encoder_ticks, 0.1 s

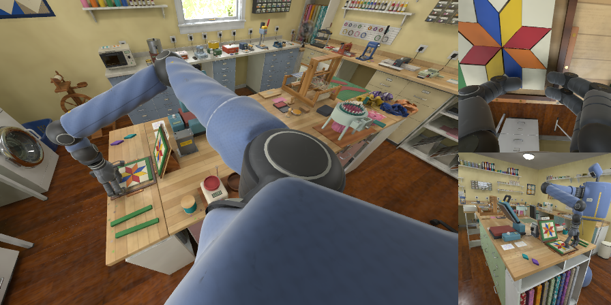R joints 92 35 -109 97 -73 -1 8, 775 -192 25, 0 -1 -100, -81 59 0, 42, tips 0 -34 159, 15 30 161, -15 30 161. Torso joints 770. Base. Head -63 47. Camera 94 -78 725, 30 -61 -74, -89 -45 0
3094,2445,807,3157,1223,2034,2141,42,0,-34,159,15,30,161,-15,30,161,770,0,0,2048,1327,2583

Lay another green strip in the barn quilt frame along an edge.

3127,2441,776,3169,1239,2055,2155,44,0,-34,159,15,32,161,-15,32,161,766,0,0,2048,1328,2583
